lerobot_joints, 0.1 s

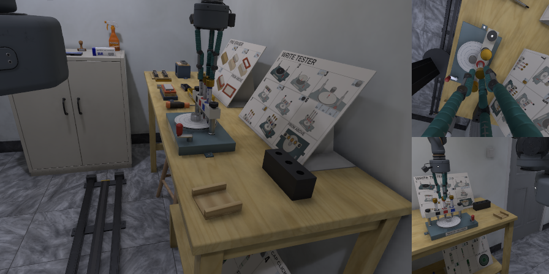R joints -36 45 51 76 -16 63 40, 634 30 193, 0 1 -100, 91 41 0, 26. Torso joints 888. Base. Camera -30 -422 348, 76 50 -42, 58 -82 6
{"j1.pos": -36.3, "j2.pos": 44.6, "j3.pos": 51.0, "j4.pos": 75.7, "j5.pos": -16.4, "j6.pos": 62.7, "j7.pos": 40.5, "grip.pos": 20, "t1.pos": 888.2, "forward.pos": 0.0, "left.pos": 0.0, "turn_left.pos": 0.0}

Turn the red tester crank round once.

{"j1.pos": -36.1, "j2.pos": 44.0, "j3.pos": 51.2, "j4.pos": 75.2, "j5.pos": -17.2, "j6.pos": 63.4, "j7.pos": 40.9, "grip.pos": 32, "t1.pos": 888.2, "forward.pos": 0.0, "left.pos": 0.1, "turn_left.pos": 0.0}
